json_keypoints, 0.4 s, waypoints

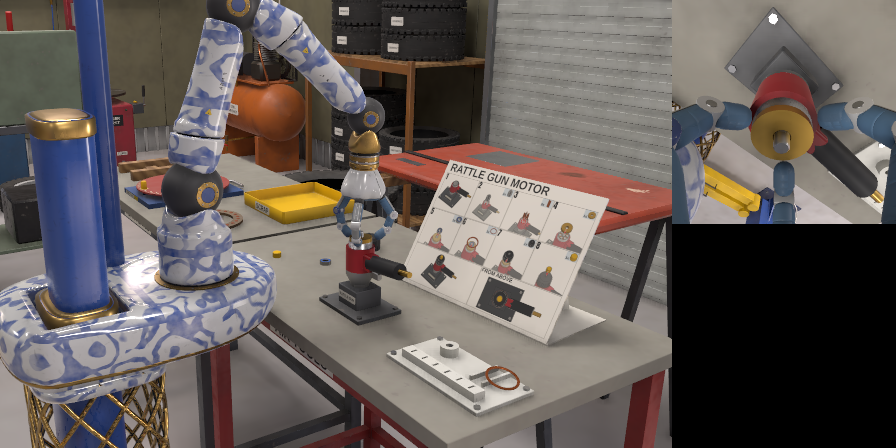R 393 -68 154, -2 2 -100, 25 -97 -2, 55, tips 0 -35 138, 31 18 137, -31 18 137. Base. Camera -423 -1263 637, 51 81 -30, 85 -53 0
{"arm": {"points": [394.5, -70.1, 274.5, 383.0, -32.0, 155.2, 402.1, -104.5, 153.8], "thumb": [0.0, -35.0, 137.7], "index": [30.9, 18.2, 137.0], "middle": [-30.8, 17.8, 137.2]}, "base": [0.0, 0.0, 0.000]}

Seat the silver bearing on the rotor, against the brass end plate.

{"arm": {"points": [391.2, -32.0, 310.4, 394.2, 4.5, 190.0, 413.4, -68.7, 192.1], "thumb": [0.0, -35.7, 137.4], "index": [31.4, 18.3, 137.3], "middle": [-30.8, 17.9, 137.4]}, "base": [0.1, 0.0, 0.000]}
